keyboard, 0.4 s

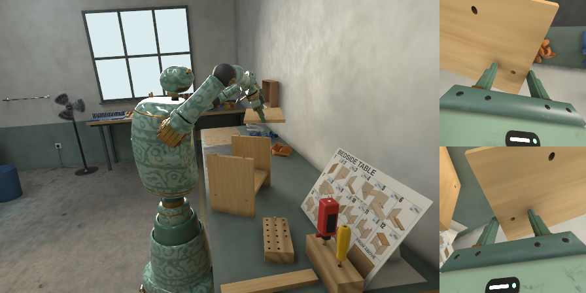R 214 298 1314, 40 90 18, 6 -22 97, 62. L 255 298 1596, 32 90 -29, 23 23 95, 62. Base. Camera 1443, -2 32 95, 100 7 0

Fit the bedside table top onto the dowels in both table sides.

R> a2 w2 x2 L> a1 w2 x2
